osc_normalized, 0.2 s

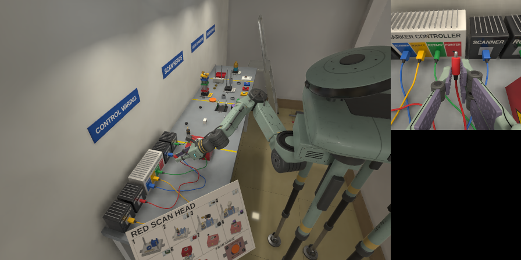R 716 65 958, 79 7 -61, 4 -100 -7, 13. Base. Camera 376 703 1672, 29 -74 -61, -95 -32 -5

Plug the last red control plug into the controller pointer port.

[0.106, 0.020, -0.166, -0.057, -0.032, 0.128, 0.99, 0.000, 0.000, 0.000]
